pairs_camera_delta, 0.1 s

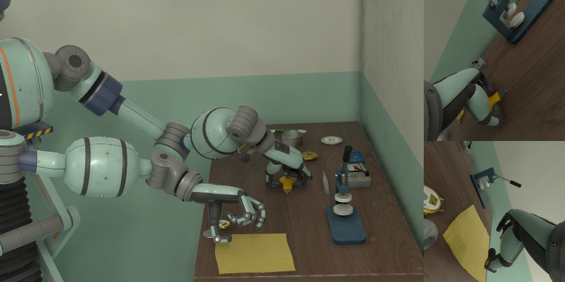R 65 193 1285, 38 88 -27, 91 -40 -3, 29, tips 16 17 107, 16 78 108, 6 43 74, -10 40 66. L 189 114 1594, 7 77 63, -100 3 8, 19, tips 17 -23 106, 17 -70 108, 7 -45 69, -10 -40 61. Camera 680, -6 -93 -35

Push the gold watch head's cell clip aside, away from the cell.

R: position x=+0 y=+0 z=+0 grip=+1 thumb thumb_x=+0 thumb_y=+0 thumb_z=+0 index index_x=+0 index_y=+0 index_z=+0 middle middle_x=+0 middle_y=+0 middle_z=+0 ring ring_x=+0 ring_y=+0 ring_z=+0 | L: grip=+1 thumb thumb_x=+0 thumb_y=+0 thumb_z=+0 index index_x=+0 index_y=-1 index_z=+0 middle middle_x=+0 middle_y=+1 middle_z=+5 ring ring_x=+0 ring_y=+0 ring_z=+4
